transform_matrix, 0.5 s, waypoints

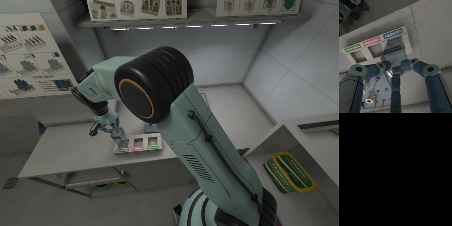R 473 309 1021, 3 -4 -100, 90 43 1, 23, tips 0 -18 145, 18 10 146, -17 11 145. Base. Camera 42 182 1561, 61 -24 -76, -37 -93 0
matrix: -0.424 0.905 0.029 0.473 0.904 0.425 -0.044 0.309 -0.052 0.008 -0.999 1.021; gripper: 0.023; thumb: 0.000 -0.018 0.145; index: 0.018 0.010 0.146; middle: -0.017 0.011 0.145
base: 0.000 0.000 0.000

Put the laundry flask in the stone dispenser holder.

matrix: -0.425 0.905 0.030 0.475 0.904 0.426 -0.044 0.309 -0.052 0.008 -0.999 1.008; gripper: 0.020; thumb: 0.000 0.011 0.127; index: -0.019 -0.013 0.115; middle: 0.018 -0.010 0.117
